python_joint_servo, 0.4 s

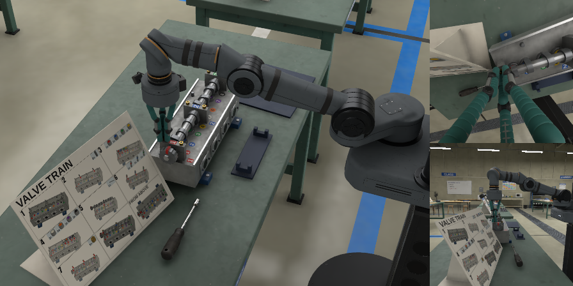R joints -48 38 67 17 -39 118 128, 665 204 174, 0 0 -100, 38 -92 0, 8. Torso joints 755. Base. Camera 58 1404 1320, 27 -70 -66, -93 -36 1
arm.servo_j([-0.831, 0.658, 1.172, 0.301, -0.689, 2.054, 2.229])
arm.gripper.move(0.008)
torso.move(0.755)
base.move(0.000, 0.000, 0.000)

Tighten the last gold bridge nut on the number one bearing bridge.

arm.servo_j([-0.826, 0.652, 1.170, 0.304, -0.689, 2.054, 2.221])
arm.gripper.move(0.024)
